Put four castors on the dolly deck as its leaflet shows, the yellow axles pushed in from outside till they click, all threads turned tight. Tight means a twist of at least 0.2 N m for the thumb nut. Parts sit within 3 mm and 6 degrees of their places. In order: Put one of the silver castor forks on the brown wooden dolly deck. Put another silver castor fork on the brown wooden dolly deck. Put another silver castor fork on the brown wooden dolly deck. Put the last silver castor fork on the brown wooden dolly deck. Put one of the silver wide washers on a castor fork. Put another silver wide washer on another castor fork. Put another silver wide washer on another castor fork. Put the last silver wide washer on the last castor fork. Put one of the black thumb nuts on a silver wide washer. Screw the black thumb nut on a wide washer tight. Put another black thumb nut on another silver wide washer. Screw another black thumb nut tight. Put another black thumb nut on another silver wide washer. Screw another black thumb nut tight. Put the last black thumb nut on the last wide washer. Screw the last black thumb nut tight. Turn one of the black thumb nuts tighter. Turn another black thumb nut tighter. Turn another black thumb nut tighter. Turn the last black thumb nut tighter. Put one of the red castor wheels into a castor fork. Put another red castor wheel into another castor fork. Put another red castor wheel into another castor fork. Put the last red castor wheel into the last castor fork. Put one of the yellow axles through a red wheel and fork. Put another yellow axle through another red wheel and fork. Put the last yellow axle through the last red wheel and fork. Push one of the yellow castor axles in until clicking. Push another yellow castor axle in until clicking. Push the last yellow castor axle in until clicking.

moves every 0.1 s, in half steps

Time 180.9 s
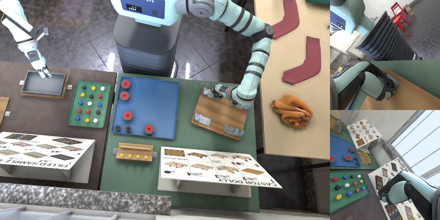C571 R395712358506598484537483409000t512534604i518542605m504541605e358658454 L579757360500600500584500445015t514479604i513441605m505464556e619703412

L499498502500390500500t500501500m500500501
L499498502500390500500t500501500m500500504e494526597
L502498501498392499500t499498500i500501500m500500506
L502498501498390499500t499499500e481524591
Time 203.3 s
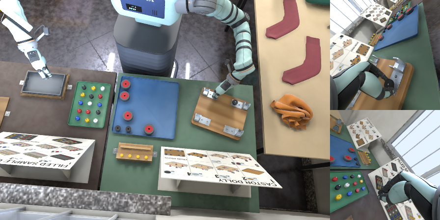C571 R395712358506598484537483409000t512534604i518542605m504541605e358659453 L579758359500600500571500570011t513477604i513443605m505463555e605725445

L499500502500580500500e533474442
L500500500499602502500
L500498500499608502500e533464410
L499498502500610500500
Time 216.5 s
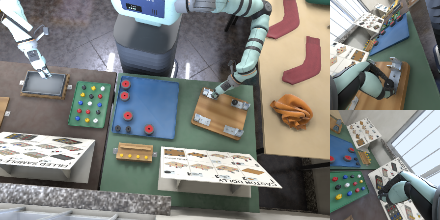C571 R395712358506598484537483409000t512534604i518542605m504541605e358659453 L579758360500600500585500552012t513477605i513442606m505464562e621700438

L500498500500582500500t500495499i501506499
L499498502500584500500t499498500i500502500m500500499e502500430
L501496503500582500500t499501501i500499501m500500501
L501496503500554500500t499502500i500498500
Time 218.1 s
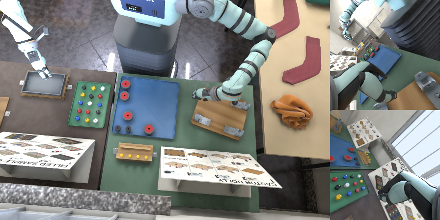C571 R395713358506599484537483409000t512534604i518542605m504541605e358659453 L552747348501600501598500479024t513486605i513435606m505464562e617697401

L401496461497504501500
L399496461497504501500e441548421
L399496461499504502500e433548424
L399498461499504502500
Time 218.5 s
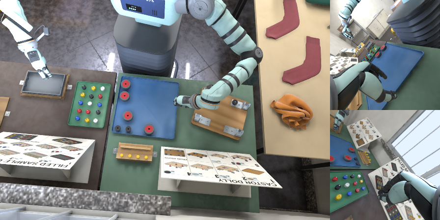C571 R395713358506598484537483409000t512534604i518542605m504541605e358659454 L530747339501600501597500476024t513486605i513435606m505464562e605706384

L399498461497504501500
L399496461497504501500
L399496461499506502500
L399496461
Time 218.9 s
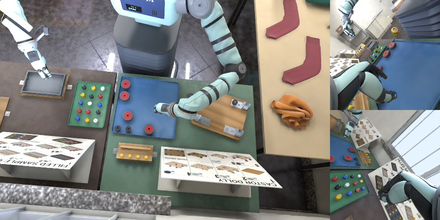C571 R395713358506598484537483409000t512534604i518542605m504541605e358658454 L508747330500600501596500472024t513486605i513435606m505464562e587711369

L399498461497504501500
L401498461497504501500
L401500461497504501500
L402504464497504501500
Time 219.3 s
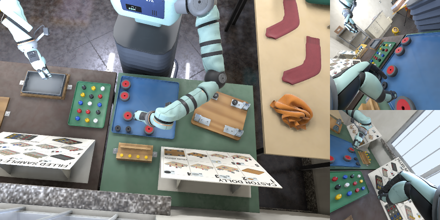C571 R394713358506598484537483409000t512534604i518542605m504541605e358658454 L486747321500600501595500469024t513486605i513435606m505464562e565711358

L415514469497504501500
L432528476497504501500
L453532482
L469530490
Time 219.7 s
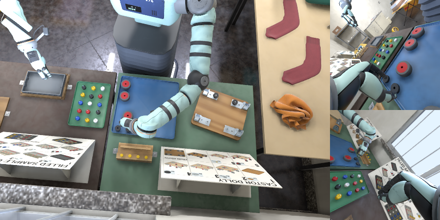C571 R394713358506598484537483409000t512534604i518542605m504541605e358658454 L472754316500600501594500467024t513486605i513435606m505464562e547710356

L484518496
hold
hold
hold
hold
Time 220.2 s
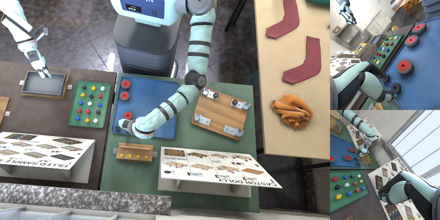C571 R394713358507598484537483409000t512534604i518542605m504541605e358658454 L471755316500600500594500467024t513486605i513435606m505464562e544711356

hold
L504498501
L504498500
hold
hold
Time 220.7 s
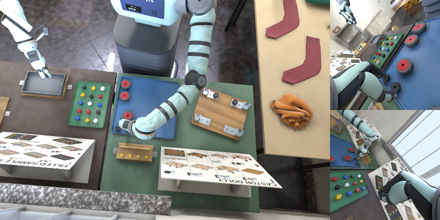C571 R394713358507598484537483409000t512534604i518542605m504541605e358658454 L471756315500600500594500467024t513486605i513435606m505464562e544711356

L504512501
L506528502
L505526504
L503518503
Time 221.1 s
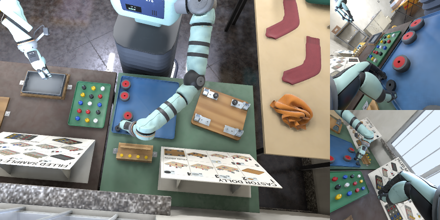C571 R394713358507598484537483409000t512534604i518542605m504541605e358658454 L472761315500600500594500467024t513486605i513435606m505464562e543713357

L504508501
L504500501
hold
Lt500493500i500506500
hold
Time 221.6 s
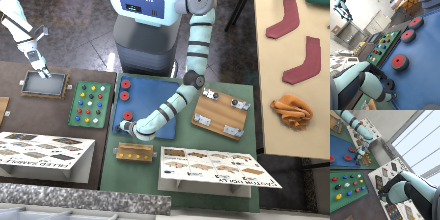C571 R394713358507598484537483409000t512534604i518542605m504541605e358658454 L472762315500600500594500467020t513483605i513438606m505464562e543713357

Lt500493500i500507500
hold
Lt500495499i501506499
Lt500491498i501510498m500500498
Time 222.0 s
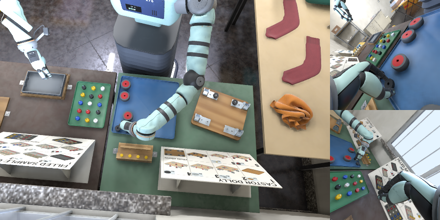C571 R394713358507598484537483409000t512534604i518542605m504541605e358658454 L472762315500600500594500467012t513478605i513443606m505464562e543713357

Lt500488497i501512497m500500497
hold
Lt501488497i501511497m500500497
hold
Lm500500497
hold
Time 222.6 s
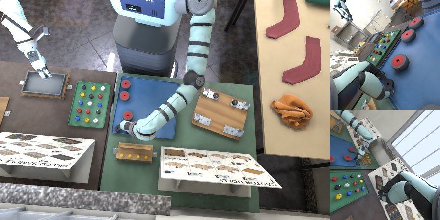C571 R394713358507598484537483409000t512534604i518542605m504541605e358658454 L472762315500600500594500467011t513477604i512444605m505464557e543713357

hold
L506476502m500500497
L512454503
L529442503500498500500
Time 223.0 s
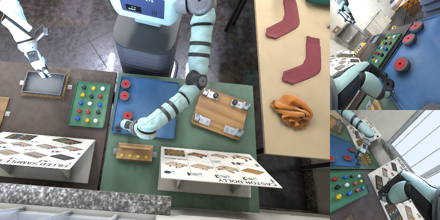C571 R394713358507598484537483409000t512534604i518542605m504541605e358658454 L474756315500600500594500467011t513477604i512444605m505464554e545712357

L551436503500496500500
L572444503500496500500t502489497m500499499
L589458503502494501500
L599476505502494501500
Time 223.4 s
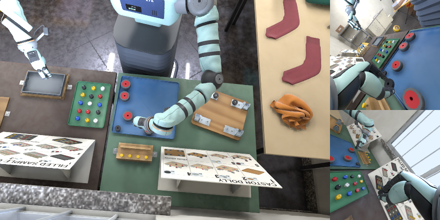C571 R394713358507598484537483409000t512534604i518542605m504541605e358658454 L490745316500600499596500471011t513477604i512444605m505463553e561709356

L604490504502494501500
L604496504503494499500
L604498504503494499500
L606498503500494500500
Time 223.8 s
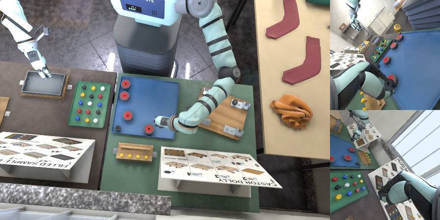C571 R395713358507598484537483409000t512534604i518542605m504541605e358658454 L513745316500600500597500476011t514477604i512444605m505463553e579708362

L606498503500494500500
L604498504503494499500
L604498504503494499500
L602498503500494500500e546492535
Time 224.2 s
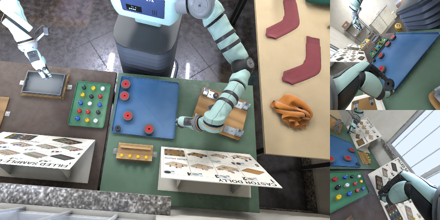C571 R395713358507598484537483409000t512534604i518542605m504541605e358658454 L536745316500600500598500481011t514477604i512444605m505463553e593705371

L602498503500494500500
L602498503501494498500
L604498504501494498500
L603498506501494498500
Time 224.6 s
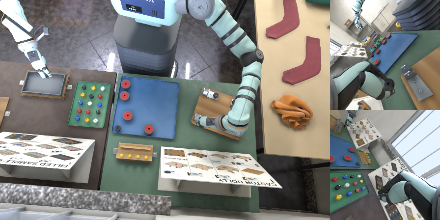C571 R395712358507598484537483409000t512534604i518542605m504541605e358658454 L559745317500600500599500485011t514477604i512444605m505463553e603702379

L601498505501494498500
L600502503500494500500
L595506503500494500500
L580516504501494498500
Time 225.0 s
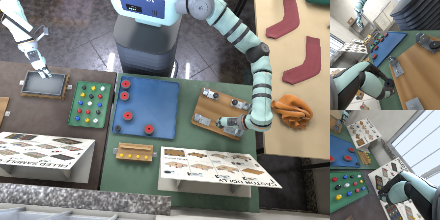C571 R395712358506598484537483409000t512534604i518542605m504541605e358658454 L581746317499600500600501490011t514477604i512444605m505463553e608699383

L563526503501496498500t500489497
L544528502
L527524502499498497500
L512514503
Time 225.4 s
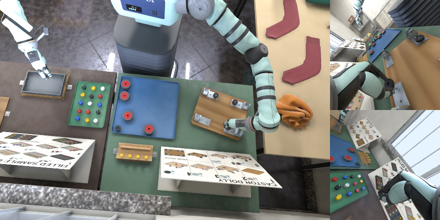C571 R395713358506598484537483409000t512534604i518542605m504541605e358659454 L590753317500600500600500492011t513477604i512444605m505463553e607700384

hold
hold
hold
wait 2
L497496501
